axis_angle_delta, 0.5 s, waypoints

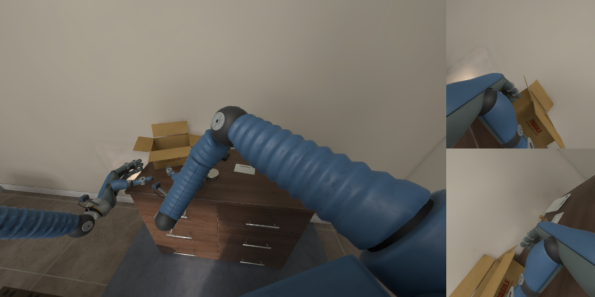R 761 16 113, 97 21 -13, 21 -98 2, 141, tips 27 -9 198, 37 158 199, 7 158 200, -22 159 194. L 800 240 89, 45 -89 -3, -89 -45 -1, 141, tips 26 9 198, 37 -158 199, 7 -158 199, -22 -159 194. Camera 106 -19 634, 80 -22 -55, -26 -97 0

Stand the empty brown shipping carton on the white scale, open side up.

right position: 14.9 0.1 -3.9; rotation: 0.19 -0.12 0.97 15.7; gripper: 14.1; thumb: 0.0 0.0 0.0; index: 0.0 0.0 0.0; middle: 0.0 0.0 0.0; ring: 0.0 0.0 0.0
left position: 10.1 -3.7 -0.5; rotation: 0.62 0.19 -0.76 0.3; gripper: 14.0; thumb: 0.0 0.0 0.0; index: 0.0 0.0 0.0; middle: 0.0 0.0 0.0; ring: 0.0 0.0 0.0
